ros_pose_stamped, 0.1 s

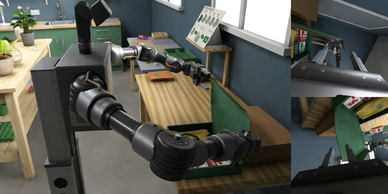R 664 -225 1059, 46 79 -41, -86 50 -1, 36. L 629 229 1133, 23 -97 -1, 4 0 100, 72. Base. Camera 222 -1112 1658, 5 91 -41, 100 -7 -2
right_pose: {position: {x: 0.6638, y: -0.2254, z: 1.0586}, orientation: {x: -0.419, y: 0.726, z: 0.269, w: 0.474}}
right_gripper: {position: 0.0359}
left_pose: {position: {x: 0.6286, y: 0.2294, z: 1.1326}, orientation: {x: 0.702, y: 0.098, z: 0.068, w: 0.702}}
left_gripper: {position: 0.0722}
base: {forward: 0.0000, left: 0.0000, turn_left: 0.000}

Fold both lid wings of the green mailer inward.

right_pose: {position: {x: 0.6650, y: -0.2230, z: 1.0644}, orientation: {x: -0.419, y: 0.720, z: 0.272, w: 0.482}}
left_pose: {position: {x: 0.6290, y: 0.2478, z: 1.1295}, orientation: {x: 0.697, y: 0.127, z: 0.054, w: 0.704}}
left_gripper: {position: 0.0671}
base: {forward: 0.0000, left: 0.0000, turn_left: -0.001}
